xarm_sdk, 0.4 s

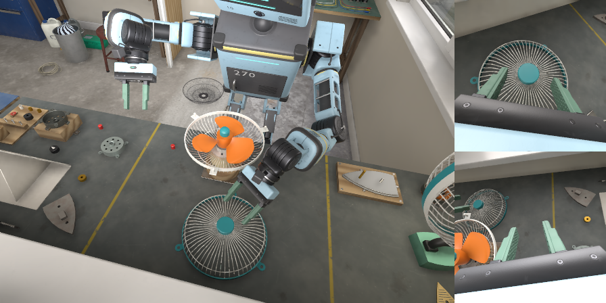R 561 -317 295, 69 15 -71, 20 -98 0, 44. L 738 42 133, 55 -48 -68, -66 -76 0, 78. Base. Camera 1091 65 797, -64 -11 -76, -22 97 4
right.set_servo_cartesian([561.1, -317.2, 295.5, -179.7, -45.0, 11.6])
right.set_gripper_position(341)
left.set_servo_cartesian([738.2, 42.0, 133.1, -179.6, -46.8, -41.2])
left.set_gripper_position(603)
base.move(0.0, 0.0, 0.0)

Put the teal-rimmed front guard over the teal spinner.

right.set_servo_cartesian([561.2, -317.1, 295.4, -179.6, -44.9, 11.5])
left.set_servo_cartesian([759.0, 22.5, 87.1, -179.7, -46.7, -41.2])
